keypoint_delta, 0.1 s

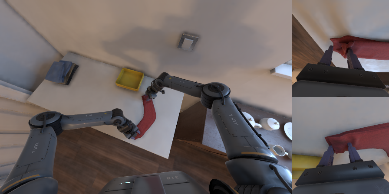R 10 800 306, -37 93 -8, 21 0 -98, 46. L -77 801 -2, 27 93 -26, 70 0 72, 46. Base. Head -5 69. Camera 826, 0 93 36, 100 0 0

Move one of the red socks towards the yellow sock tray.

R501487501 L499491501 B500500500
